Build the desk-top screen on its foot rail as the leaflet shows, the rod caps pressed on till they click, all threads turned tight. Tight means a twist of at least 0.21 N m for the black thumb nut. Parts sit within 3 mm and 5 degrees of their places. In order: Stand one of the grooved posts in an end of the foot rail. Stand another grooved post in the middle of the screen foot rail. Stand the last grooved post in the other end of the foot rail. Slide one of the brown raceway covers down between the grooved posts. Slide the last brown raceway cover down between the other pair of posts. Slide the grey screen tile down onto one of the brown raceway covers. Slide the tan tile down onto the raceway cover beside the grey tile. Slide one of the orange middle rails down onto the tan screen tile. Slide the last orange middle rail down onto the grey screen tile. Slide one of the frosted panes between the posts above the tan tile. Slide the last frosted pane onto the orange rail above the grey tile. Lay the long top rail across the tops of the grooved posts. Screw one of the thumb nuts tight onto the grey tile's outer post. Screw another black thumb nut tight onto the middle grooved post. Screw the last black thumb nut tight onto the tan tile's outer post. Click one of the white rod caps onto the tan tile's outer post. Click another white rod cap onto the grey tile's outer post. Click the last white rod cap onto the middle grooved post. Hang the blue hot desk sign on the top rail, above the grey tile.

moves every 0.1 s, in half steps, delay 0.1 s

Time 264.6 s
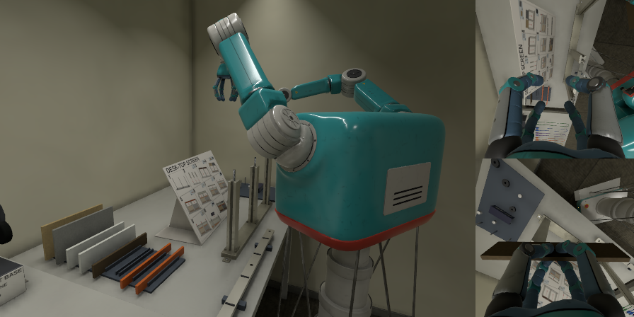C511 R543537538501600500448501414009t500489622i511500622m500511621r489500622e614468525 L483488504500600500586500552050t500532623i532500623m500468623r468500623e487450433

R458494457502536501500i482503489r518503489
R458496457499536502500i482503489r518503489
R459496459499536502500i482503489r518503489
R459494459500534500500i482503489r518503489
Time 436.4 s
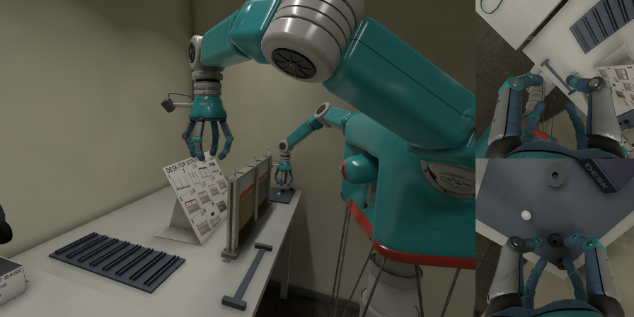C511 R563601598500600500545500589041t500473623i527500623m500527623r472500623e601502556 L478523392500600500404500527050t500532623i532500623m500468623r468500623e516474330

hold
hold
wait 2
R503514499502498501500
R503528499
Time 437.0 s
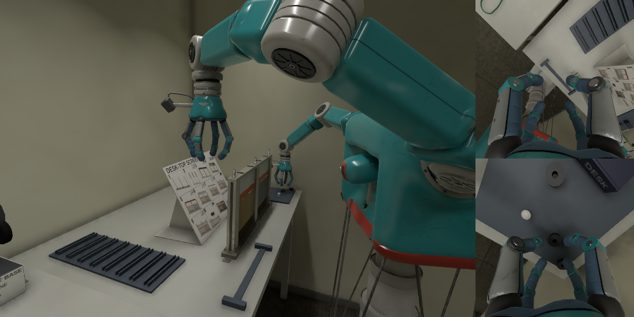C511 R563601598500600500545500589041t500473623i527500623m500527623r472500623e601502556 L478523391500600500404500527050t500532623i532500623m500468623r468500623e516474330

R502532501
R502530501
R503524499
R501518498
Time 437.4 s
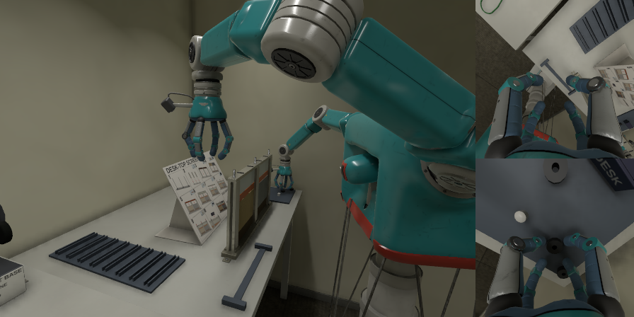C511 R563608598500600501544499590041t500473623i527500623m500527623r472500623e598506556 L478523392500600500404500527050t500532623i532500623m500468623r468500623e516474330

R500512500
R500508500
hold
hold
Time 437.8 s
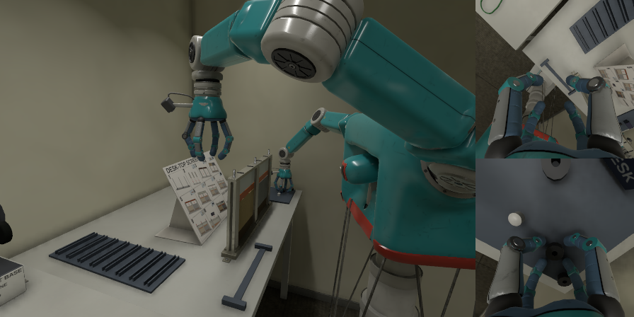C511 R563611598500600501544499590041t500473623i527500623m500527623r472500623e597508556 L478523392500600500404500527050t500532623i532500623m500468623r468500623e516474330

hold
Rt500508500i495500500m500495500r508500500
Rt500510500r510500500
Rt500505500i495500500m500494500r505500500
Rt500504500i495500500m500494500r505500500
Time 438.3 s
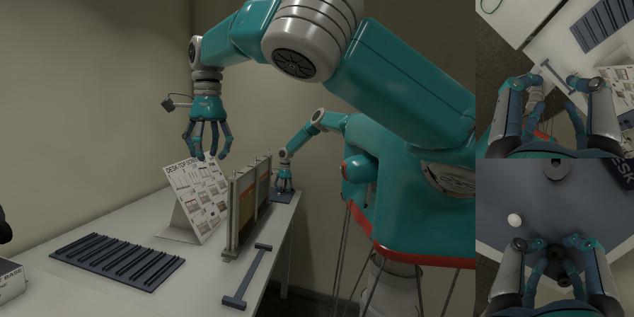C511 R563611598500600501544499590033t500478623i524500623m500525623r477500623e597509556 L478523391500600500404500527050t500532623i532500623m500468623r468500623e516474330

Ri495500500m500494500r503500500
Rt500503499i496500498m500496498r504500498
Rt500509496i487500494m500487494r514500494
Rt500515492i479500489m500479488r522500488
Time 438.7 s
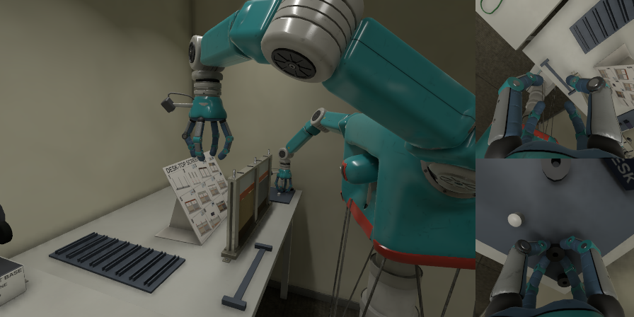C511 R563611598500600501544499590024t500482623i520500623m500519624r481500623e597508556 L478523391500600500404500527050t500532623i532500623m500468623r468500623e516474330

Rt500516491i478500488m500477487r523500487
Rt500516491i478500488
Rt500515492i479500488
hold
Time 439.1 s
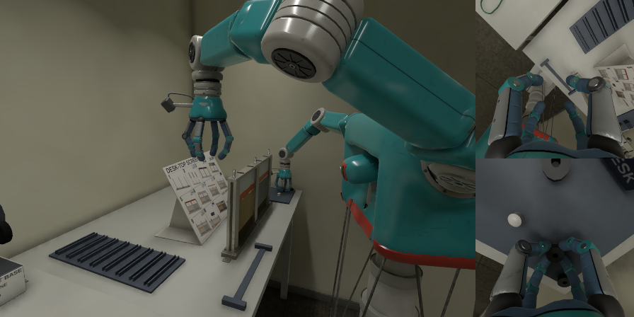C511 R563611598500600501544499590020t500484622i518500622m500518622r484500622e597508556 L478523392500600500404500527050t500532623i532500623m500468623r468500623e516474330

hold
R503484499
R501466498
R500450496500496500500
R496440491500490500500
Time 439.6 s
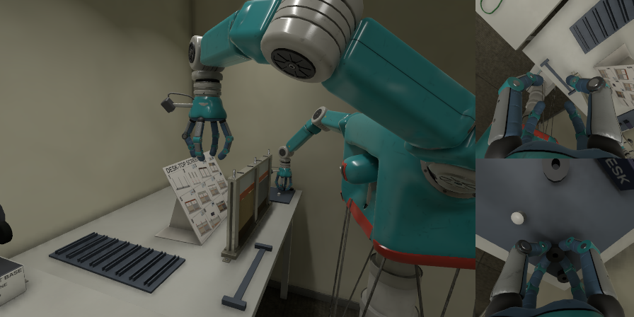C511 R563608598500600501544499590020t500484622i518500622m500518622r484500622e598506556 L478523392500600500404500527050t500532623i532500623m500468623r468500623e516474330

R491436481500480500500
R484434472498470499500
R483436467498466499500
R481440465500464500500
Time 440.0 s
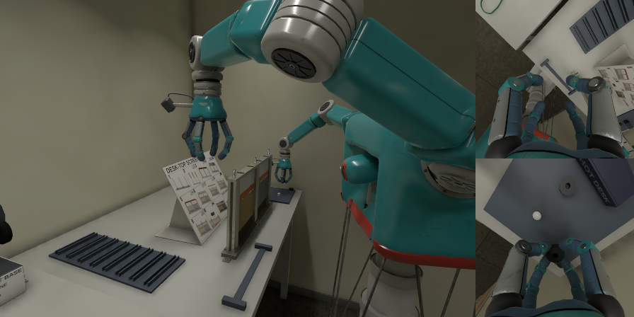C511 R561595594500600500531500595020t500484622i518500622m500518622r484500622e605499556 L478523392500600500404500527050t500532623i532500623m500468623r468500623e516474330

R481444465500464500500
R481442465500466500500
R481442465500466500500
R483442467500464500500
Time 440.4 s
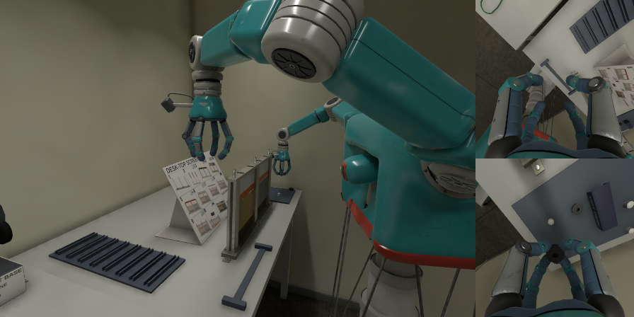C511 R556582587500600500504500600020t500484622i518500622m500518622r484500622e612494554 L478523392500600500404500527050t500532623i532500623m500468623r468500623e516474330

R483444467500464500500i480500489m500479489
R481444465498466499500
R481442465498466499500
R481442465500464500500
